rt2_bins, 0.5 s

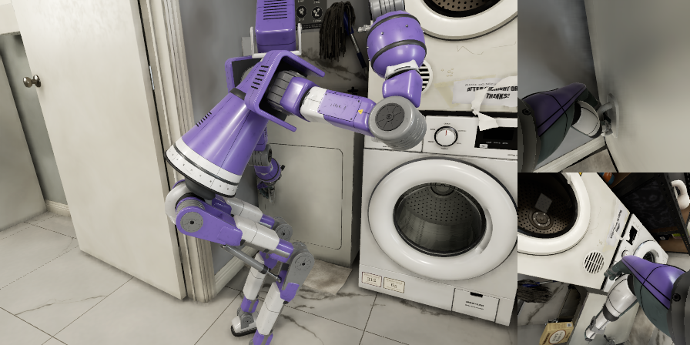R 396 -135 1133, 1 98 -18, 89 -10 -45, 96, tips 15 -12 123, 21 106 124, 4 106 125, -13 107 122. L 267 614 371, 38 27 -88, 59 -81 0, 0, tips 17 -42 123, 20 -51 125, 5 -59 125, -12 -51 122. Camera -234 -1088 1140, 24 91 -34, 96 -27 -7

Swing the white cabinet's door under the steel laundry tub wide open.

0 128 128 128 128 128 128 0 128 128 128 128 128 128 128 128 128 128 128 128 113 111 128 127 129 136 255 127 128 128 128 129 128 128 129 128 128 129 128
